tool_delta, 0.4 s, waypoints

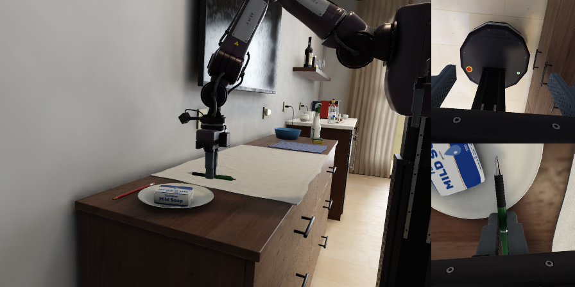R -3 205 776, 1 100 0, 35 0 94, 9. L 449 29 558, 0 100 0, -90 0 44, 110. Camera 1083, 1 16 99, 100 -5 0

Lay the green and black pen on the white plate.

R580496511500501476492 L499499500500500500500
